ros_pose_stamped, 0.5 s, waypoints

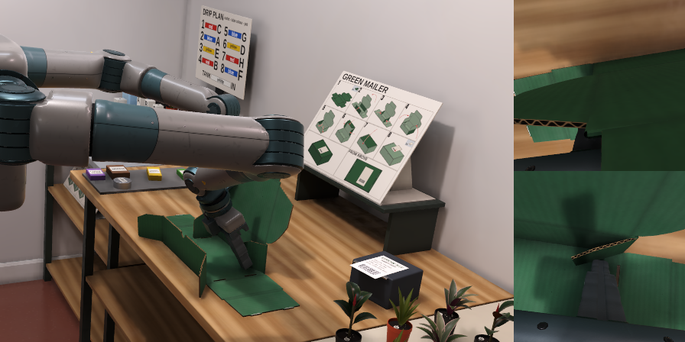R 637 -41 23, 51 1 -86, 3 -100 0, 0. L 634 159 84, -3 0 -100, 1 -100 0, 0. Base. Camera -157 -1354 721, 50 82 -29, 87 -49 11
right_pose: {position: {x: 0.6369, y: -0.0411, z: 0.0232}, orientation: {x: -0.965, y: -0.013, z: -0.262, w: 0.003}}
right_gripper: {position: 0.0000}
left_pose: {position: {x: 0.6340, y: 0.1588, z: 0.0839}, orientation: {x: -1.000, y: -0.004, z: 0.016, w: 0.002}}
left_gripper: {position: 0.0000}
base: {forward: 0.0000, left: 0.0000, turn_left: 0.000}

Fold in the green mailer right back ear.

right_pose: {position: {x: 0.6553, y: -0.0295, z: 0.0213}, orientation: {x: -0.965, y: -0.014, z: -0.261, w: 0.004}}
left_pose: {position: {x: 0.6344, y: 0.1597, z: 0.0619}, orientation: {x: -1.000, y: -0.002, z: 0.027, w: 0.002}}
left_gripper: {position: 0.0001}
